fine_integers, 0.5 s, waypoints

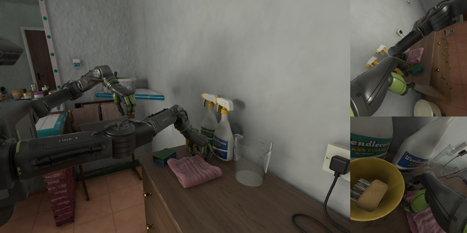R 702 -91 19, 1 2 -100, 75 -66 -1, 43, tips 15 20 124, 24 78 125, 6 78 125, -10 40 65, -21 39 59. L 441 111 209, 10 -15 -98, -54 82 -18, 24, tips 15 -27 124, 24 -66 125, 6 -66 125, -10 -40 66, -22 -39 60. Camera 282 -696 427, 43 86 -29, 89 -45 -2
70221,-9128,1850,-28544,-12816,-181,4273,1522,2019,12398,2353,7762,12530,619,7821,12521,-980,4004,6501,-2149,3893,5882,44142,11089,20901,-8885,29442,-2680,2414,1495,-2721,12411,2368,-6637,12503,621,-6633,12528,-959,-4024,6586,-2154,-3933,5998

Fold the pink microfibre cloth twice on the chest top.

70292,-9220,1920,-28543,-12818,-177,2480,1594,3072,12283,2353,7029,12444,617,7070,12427,-972,3998,5938,-2061,3955,5479,44151,11092,20897,-8882,29440,-2668,2424,1490,-2703,12413,2366,-6643,12501,620,-6639,12525,-964,-4024,6543,-2139,-3934,6004
